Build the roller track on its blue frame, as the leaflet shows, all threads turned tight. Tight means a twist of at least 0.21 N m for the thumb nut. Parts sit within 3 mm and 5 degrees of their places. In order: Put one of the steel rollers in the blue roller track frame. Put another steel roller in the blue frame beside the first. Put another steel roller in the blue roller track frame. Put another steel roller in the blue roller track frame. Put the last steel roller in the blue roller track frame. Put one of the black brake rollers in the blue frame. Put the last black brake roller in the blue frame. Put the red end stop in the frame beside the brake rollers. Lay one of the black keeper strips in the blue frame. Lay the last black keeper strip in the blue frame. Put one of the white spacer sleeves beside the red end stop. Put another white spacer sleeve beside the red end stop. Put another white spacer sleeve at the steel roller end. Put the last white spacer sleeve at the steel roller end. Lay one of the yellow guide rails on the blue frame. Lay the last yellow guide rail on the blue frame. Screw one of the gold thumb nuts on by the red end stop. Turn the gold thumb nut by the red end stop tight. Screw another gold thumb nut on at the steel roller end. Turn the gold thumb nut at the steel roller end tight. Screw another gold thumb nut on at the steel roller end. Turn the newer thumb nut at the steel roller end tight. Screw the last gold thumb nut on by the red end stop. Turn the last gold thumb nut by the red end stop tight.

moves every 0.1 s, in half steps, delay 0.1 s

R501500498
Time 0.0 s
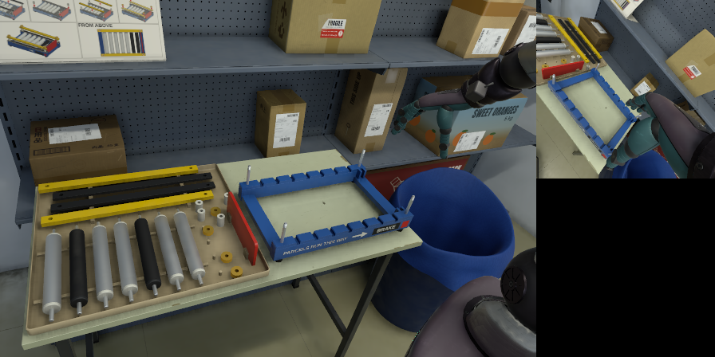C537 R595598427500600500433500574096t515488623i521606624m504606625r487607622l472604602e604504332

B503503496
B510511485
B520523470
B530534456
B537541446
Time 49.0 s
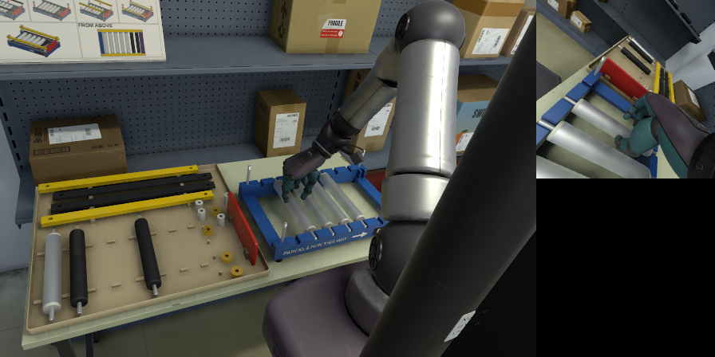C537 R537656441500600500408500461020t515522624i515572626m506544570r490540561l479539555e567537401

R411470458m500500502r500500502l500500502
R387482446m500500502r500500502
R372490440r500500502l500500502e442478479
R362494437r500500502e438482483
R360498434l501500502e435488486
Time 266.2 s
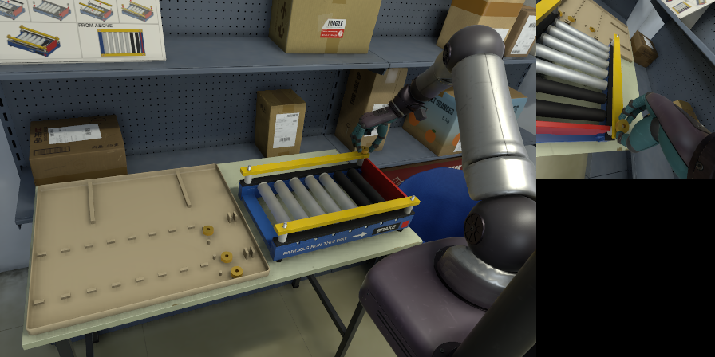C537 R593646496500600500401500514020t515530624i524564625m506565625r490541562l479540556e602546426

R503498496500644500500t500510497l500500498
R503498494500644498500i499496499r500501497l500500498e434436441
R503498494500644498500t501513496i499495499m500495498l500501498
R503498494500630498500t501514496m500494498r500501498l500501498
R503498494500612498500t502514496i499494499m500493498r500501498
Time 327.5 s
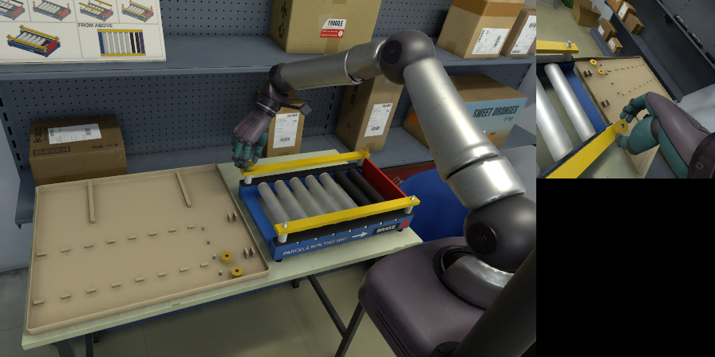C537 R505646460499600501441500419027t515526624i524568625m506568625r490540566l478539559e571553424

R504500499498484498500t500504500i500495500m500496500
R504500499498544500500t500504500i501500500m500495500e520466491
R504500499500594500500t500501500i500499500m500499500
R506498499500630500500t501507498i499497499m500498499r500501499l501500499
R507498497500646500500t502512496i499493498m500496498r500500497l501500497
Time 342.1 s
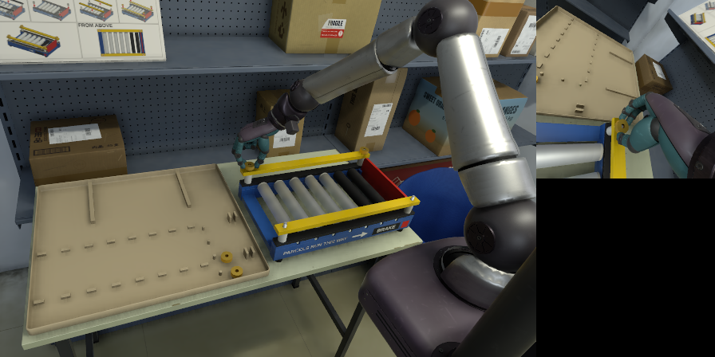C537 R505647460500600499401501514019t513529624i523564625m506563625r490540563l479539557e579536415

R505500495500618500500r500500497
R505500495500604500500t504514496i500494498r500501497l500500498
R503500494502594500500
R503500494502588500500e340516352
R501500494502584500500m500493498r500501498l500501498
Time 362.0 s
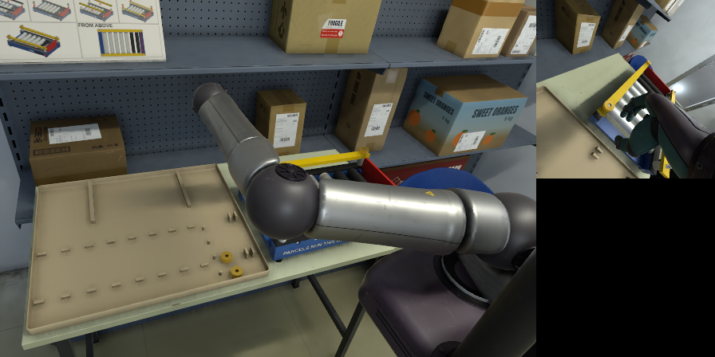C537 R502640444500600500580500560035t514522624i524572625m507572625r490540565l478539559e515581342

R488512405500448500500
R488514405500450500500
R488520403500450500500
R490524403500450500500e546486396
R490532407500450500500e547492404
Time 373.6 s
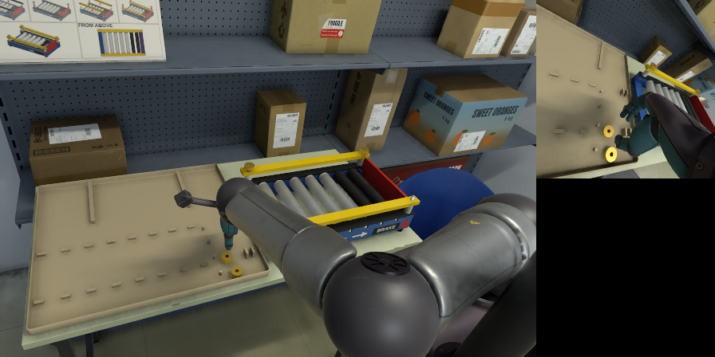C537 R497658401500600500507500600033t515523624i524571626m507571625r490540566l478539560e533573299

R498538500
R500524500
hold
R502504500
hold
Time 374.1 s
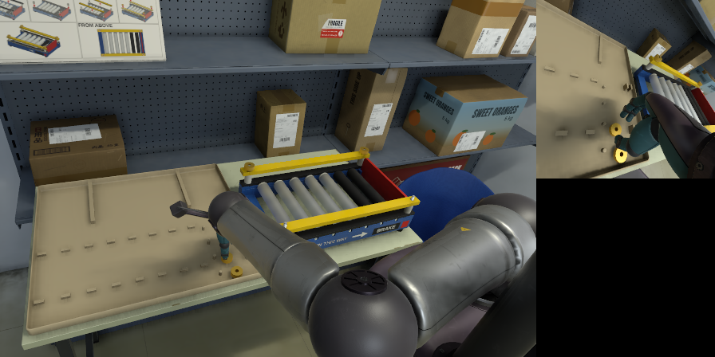C537 R496665401500600500512500599033t515523624i524571626m507571625r490540566l478539560e531579300

hold
hold
hold
R502498502
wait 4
R504508499
R504520499
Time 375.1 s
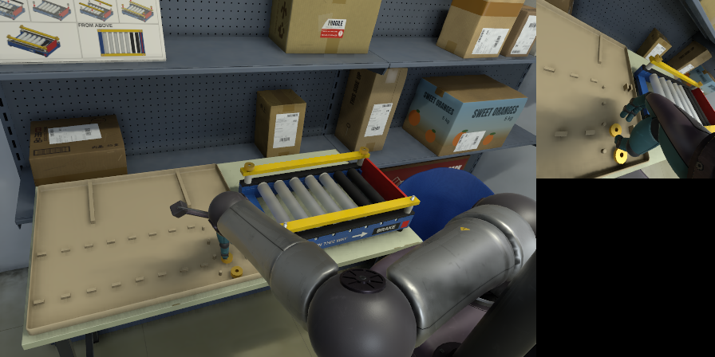C537 R496665402500600500512500599033t515523624i524571626m507571625r490540566l478539560e531579300

R506530499e496526501
R504534499
R502532498
R502528498
R502520500
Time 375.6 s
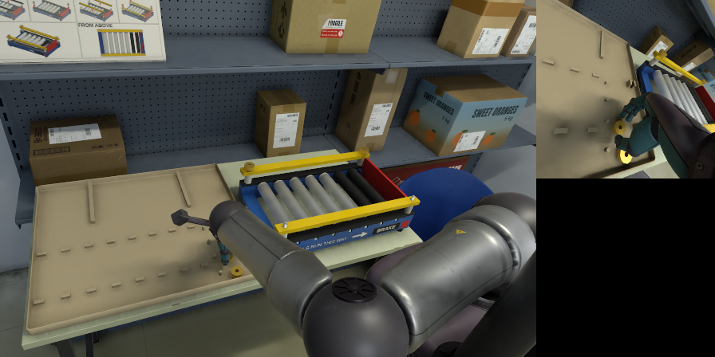C537 R497670401500600500512500599033t515523624i524571626m507571625r490540566l478539560e530582300

R502512500t500504500i500494500m500495500
hold
R500502500t500504500i500494500m500495500
R502502500t500503500i500494500m500495500
Rt500503500i500494500m500495500
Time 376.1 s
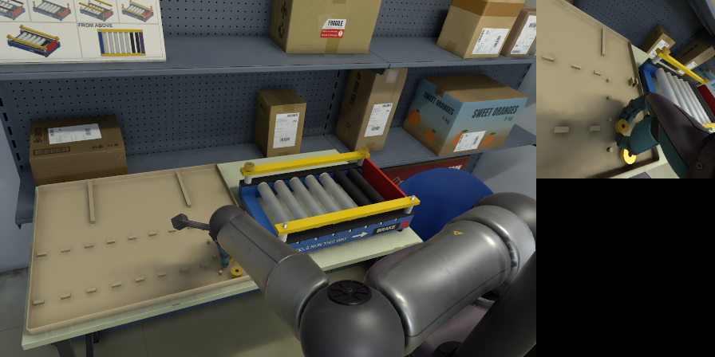C537 R497673401500600500512500599024t515527624i524566626m507566625r490540566l478539560e530584300

R502500500t500499500i500499499m500495500
R502496500t500503499i500498499m500499499
R502482500t501510498i499496499m499498499r500501498l501500498
R502462500t501514497i499494499m499497498r500500497
R502440500t501510498i499495499m500497499l501501497
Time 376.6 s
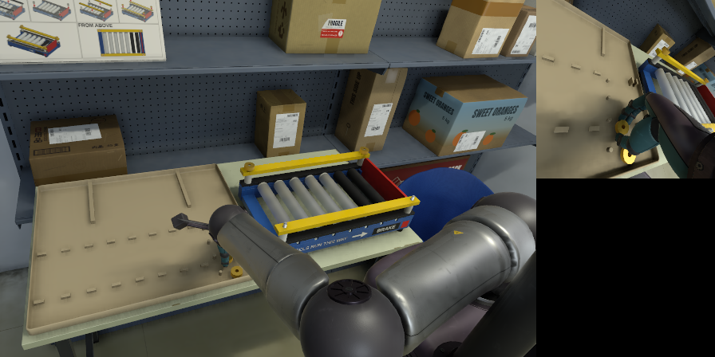C537 R497673401500600500512500599022t515526624i524563625m507564625r490540566l479539559e530584300

R504428501500498500500t501510498i499494498m500495498r500500497
R506432501500492500500i499493498r500500497l501500497e513456492
R512442502500486500500t501511497m500494498l500500498
R516452502500478500500t501513497i499493498r500500497l500500498
R522456503500470500500t501515496m500493498l500500498
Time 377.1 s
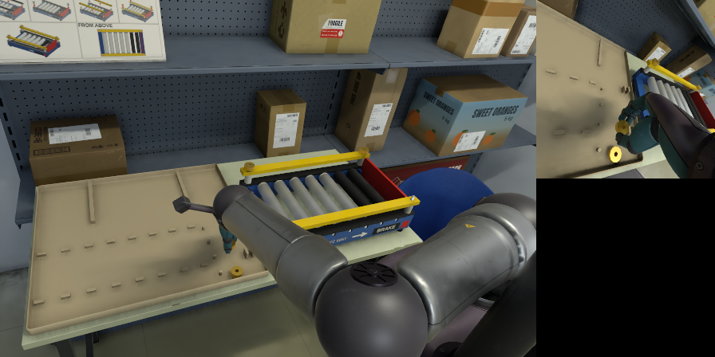C537 R497661401500600500508500600020t515528624i524562626m506563625r491540561l479540555e532576299

R526460504500460500500i499493498r499500497l500501498
R530462504500452500500t502514496r499501497l500501498
R534464505500448500500m499493497l500501498
R535466507500446500500
R538470506500446500500
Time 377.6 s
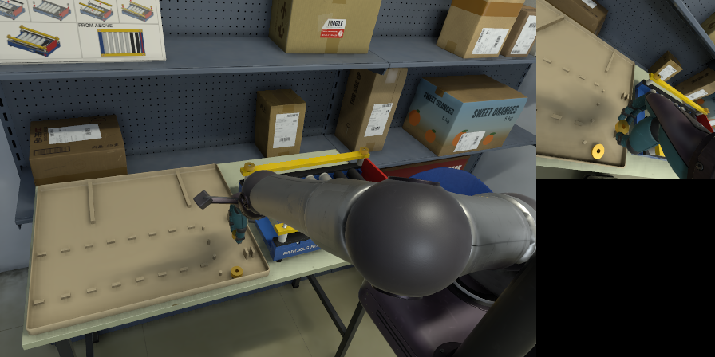C537 R502653402500600499480501598020t515528624i524562626m506563625r490541557l478541552e535555306

R538472506500446500500i498492498r500502499l500501499
R536470505502446500500
R531466507502444502500
R527464506503444505500
R528466504501444504500
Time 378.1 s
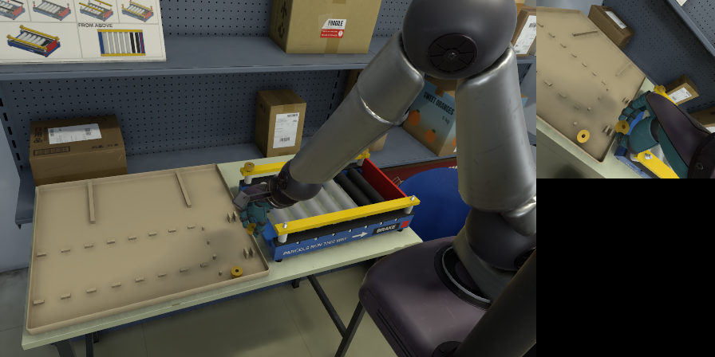C537 R510649403502600499447502585020t515528624i524562626m506563625r490543556l478542551e548521345

R528470504501444504500
R530474504500444502500
R534478505500444502500
R534478505500444502500
R536480505500446502500
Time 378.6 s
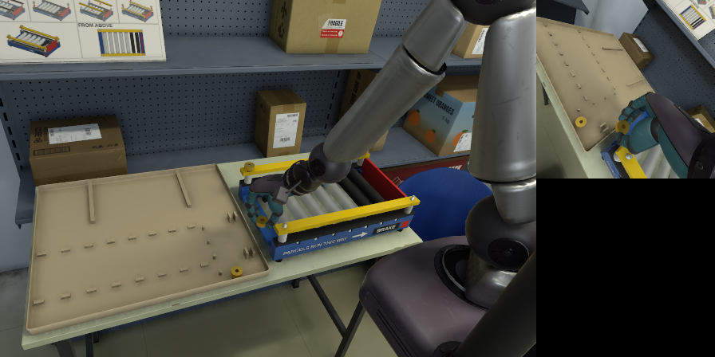C537 R515645404500600500420500560020t515528624i524562626m506563625r490543556l478542551e567512370

R536482505500446500500
R536484505500448500500
R536486505500448500500
R534486505500450502500
R533486507500450502500
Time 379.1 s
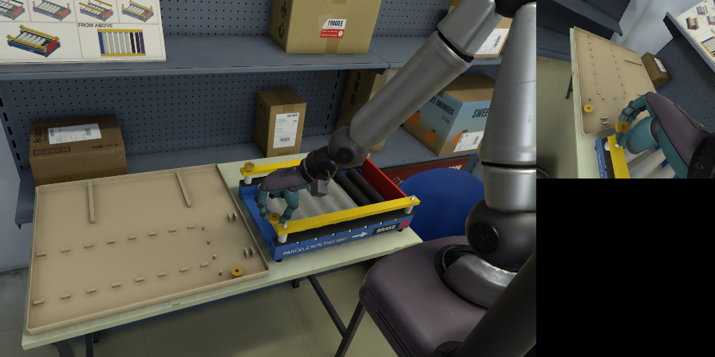C537 R521642405501600500404501529020t515528624i524562626m506563625r490543556l478542551e586512388

R533484507500450502500
R531484509500452502500t500514496
R527486510502458502500
R521492509502468502500
R513500506502478502500
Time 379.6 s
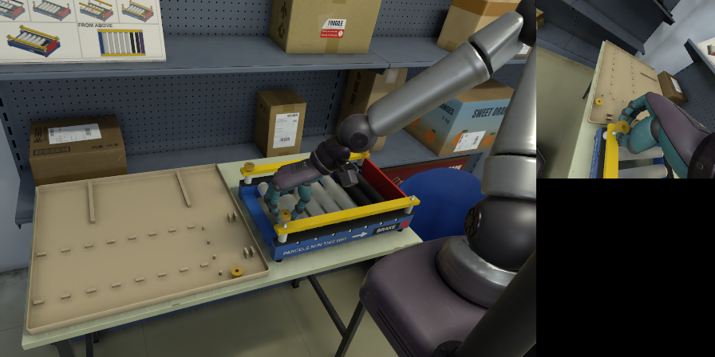C537 R527640406501600500400501497019t514528624i523562626m506563625r490543556l478542551e615525408

R508510501
R504514499
hold
hold
hold
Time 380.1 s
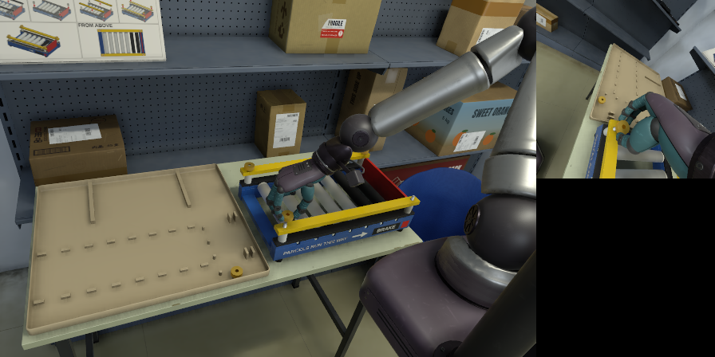C537 R528642407500600500400500490019t514528624i523562626m506563625r490543556l478542551e622533413

hold
hold
hold
R500498498
R501498496
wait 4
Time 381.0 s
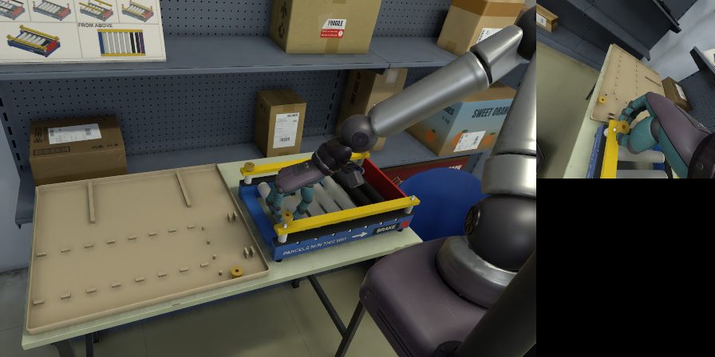C537 R528642406500600500400500490019t514528624i523562626m506563625r490543556l478542551e622532413

R500502498
R500508498
R500512498
R500512498
R500512498
R500512498
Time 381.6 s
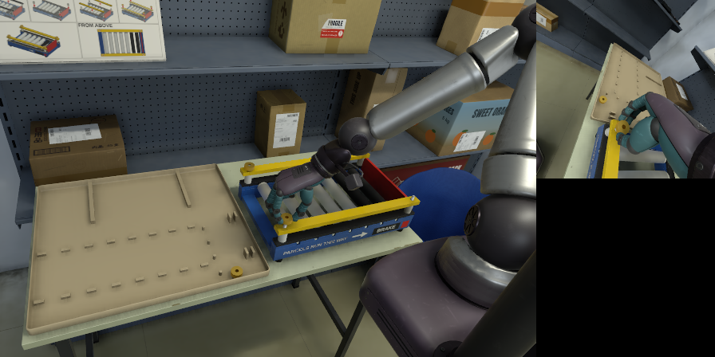C537 R528643406500600500400500490019t514528624i523562626m506563625r490543556l478542551e620532414

R500512498t502514496
R500512498
R500510498
hold
hold
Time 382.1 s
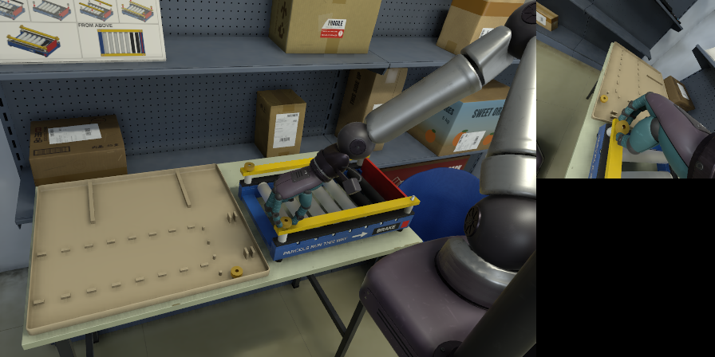C537 R527646406500600500400500490020t514528624i523562626m506563625r490543556l478542551e618533414

hold
R502502498500504500500
R502504498500522500500
R503504496498544498500
R501502496498564498500
R500498498500574500500e333400363
R500494502502582502500e350426366
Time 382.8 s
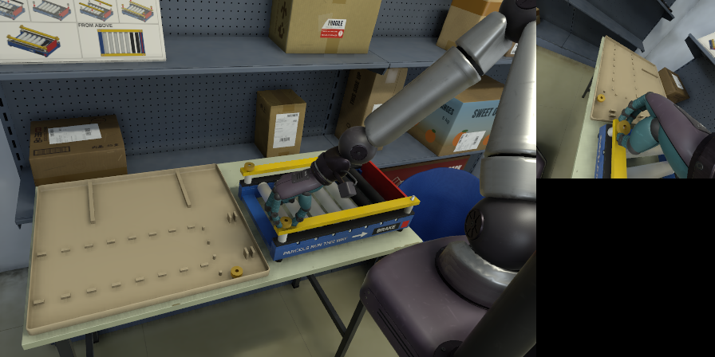C537 R527646406500600499400500502019t513528624i523561625m506563625r490543556l478542551e605522406

R501494504504586503500t505514497i499496499e373450378
R501494504504588501500
R503494505504588499500
R504494503502588498500
R504494503502588498500
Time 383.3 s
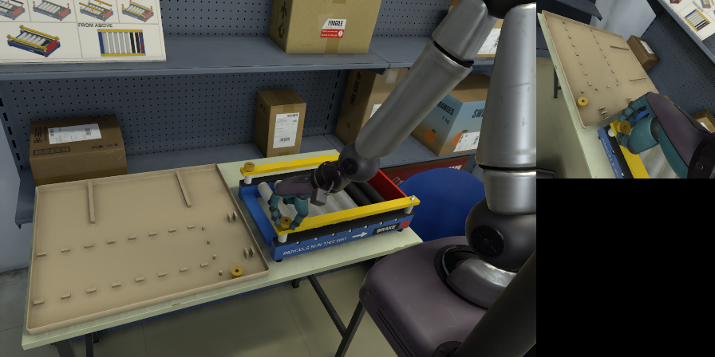C537 R527646406500600498415501553019t514528624i523561626m506564625r490543556l478542551e580512383

R504496501502588500500i499494497e426500404
R502496500502586500500
R502496500502584500500
R502496500502584500500e463510464
R504496501500598500500e473514506
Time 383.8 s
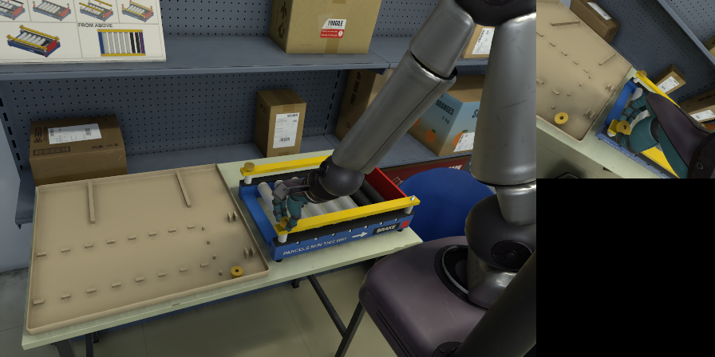C537 R527646407500600499457500590019t515528624i523561625m506563625r490543556l478542551e566512365

R504496501500616500500
R506498499498634498500
R507500497496644497500t501515496i500496500m500495498
R507500495496648497500
R505500495496650499500t502516495
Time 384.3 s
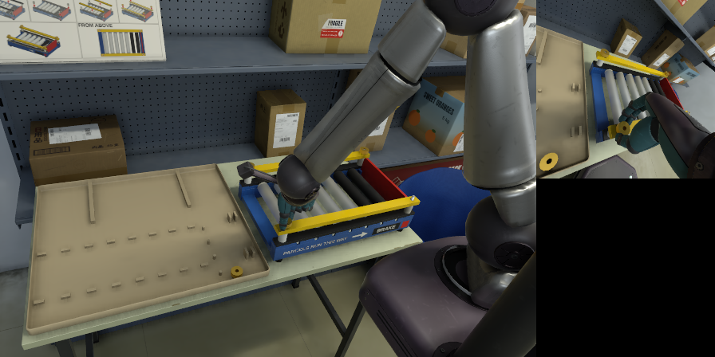C537 R527646407499600501536499593019t515527625i523560625m506562625r490543556l478542551e558516368

R505500493496650499500
R505500493496650499500e474548577
R505500495498650500500e500548609
R503500494498650500500e530550636
R503498494498650500500e557550648
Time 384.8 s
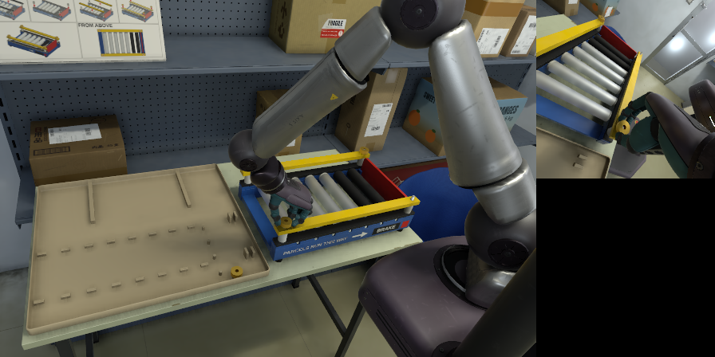C537 R528646407500600501598500521019t516528624i524561626m506563625r490543556l478542551e551524380

R503498494498648502500t500514496i499494498e589554659
R503498494498648502500e623560664
R503498496498646502500e650566658
R501496496498618502500e632558619
R500496498498576502500
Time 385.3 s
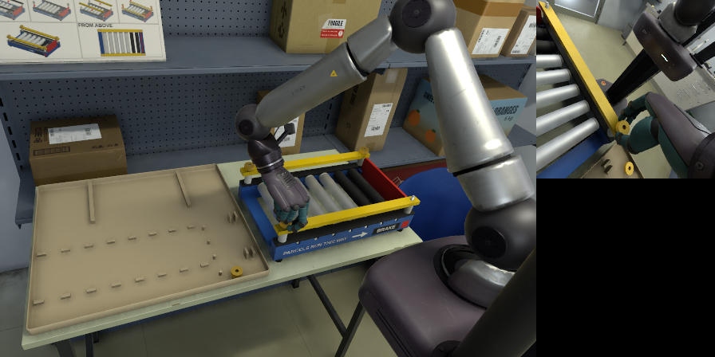C537 R528646406501600501572500431019t516528624i524560625m506563625r490543556l478542551e568534409

hold
Rt499515496m500494498
hold
hold
R498496500t500514496i499496498m500495498e503506507
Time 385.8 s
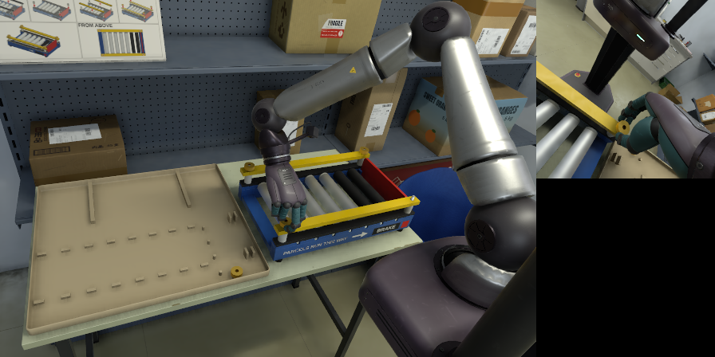C537 R528646406501600499545499411019t515528624i524560625m506563625r490543556l478542551e579539418

R495496503500488502500t500506498i499498499m500498499e502516514
R496496501500452502500t500499500i500501500m500501500e499544532
R496496501502412502500t500497500i500502500m500502500e486560536
R496498499502378502500t499495500i500503500m500504500
R496498501502358502500t499493500i500509500m500507500r500498502l500499501
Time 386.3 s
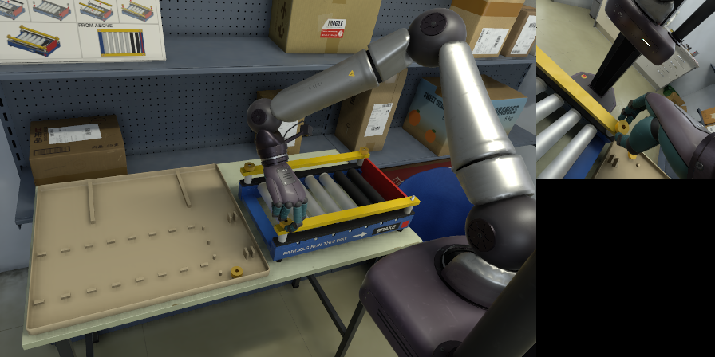C537 R528646406500600499560499420023t516526624i524563626m506564625r490543556l478542551e579544422

R498500500502350500500t499496500i499509499r500498506l501498505
R498498500502348500500t500499500i499508499r500500505l500498504e449480466
R500498498502348500500i500502500r500499503l501498504
R502498498502348500500i500499500r500500502l500499504
R503498496502348500500t500501500r500500502
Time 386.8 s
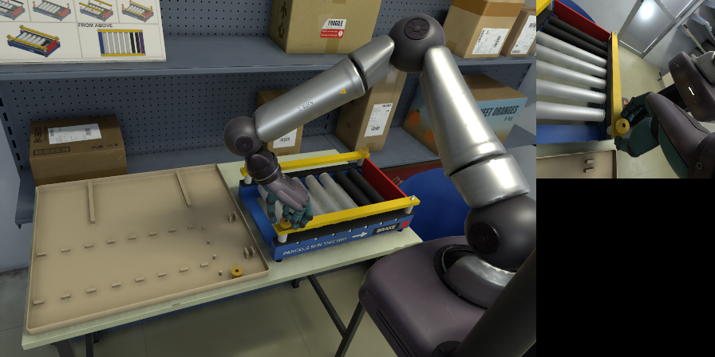C537 R527646406499600499600501502036t515521624i524574625m506571625r490541561l478540555e570545419

R503498496502348500500r500500502
R503496496502348500500r500500502l501500502
R503496496502348500500r500500502e553456486
R505498497502348500500r500500502
R505498497502348500500
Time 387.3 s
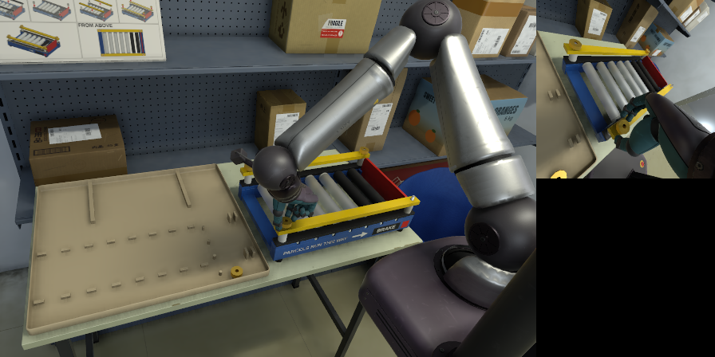C537 R527646406500600499552501586034t515522624i524572625m506571625r490541564l479539559e574537414

R505498497502350500500r500499501e610458492
R505498495502350500500
R507498495502350500500e639470491
R507498497502348500500
R506498499500348502500
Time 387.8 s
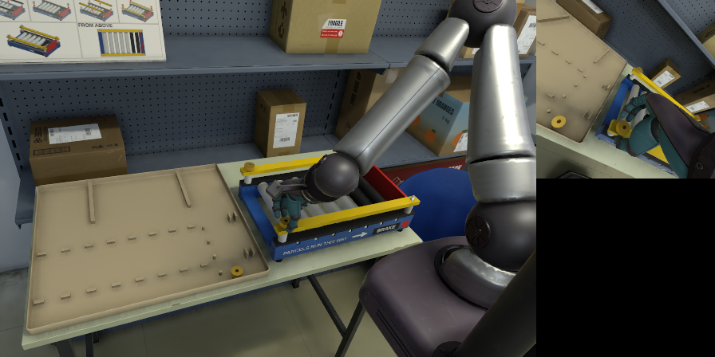C537 R527646406500600499456501590034t515522624i524572625m506571625r490540566l479539560e593529413

R508498501500348502500
R508498501500348502500
R506496503502350502500
R506496503500350502500
R507498505500350502500e457512518
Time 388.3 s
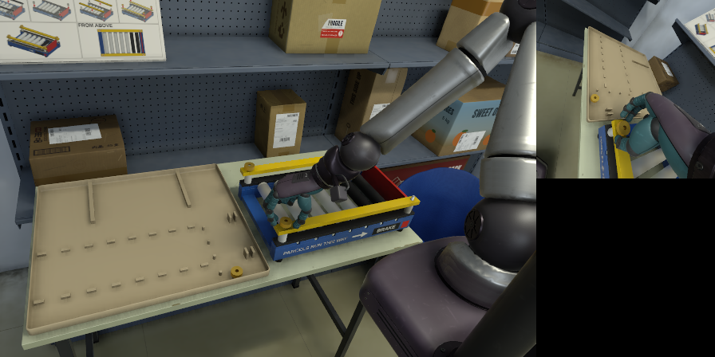C537 R527646406500600500401500511034t515522624i524572625m506571625r490540566l479539560e608524408

R507498507498350500500e444528534
R507500507498350500500e435540545
R503500507500350498500
R503500505500350498500
R501500504500350498500
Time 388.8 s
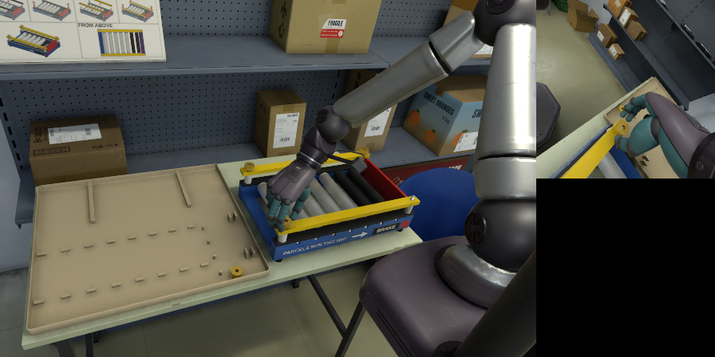C537 R528646406499600500430499429034t515522624i524572625m506571625r490540566l479539560e599529413

R499498504500354498500
R497498504500372498500
R495498503500396498500t500504500i500496500m500495500
R496498501500432498500
R498498500500460500500t500504500m500495500
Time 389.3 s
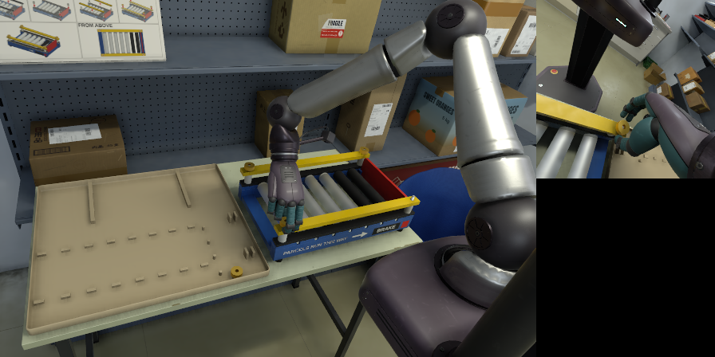C537 R528646407500600500523500403033t515523624i524571625m506571625r490540566l479539560e584538419

Rt500504500i500496500m500495500
Rm500494499
Rt500504500i500496500m500499499
Rt500499500i500496500m500500499
Rt500503499i500499500m500497499
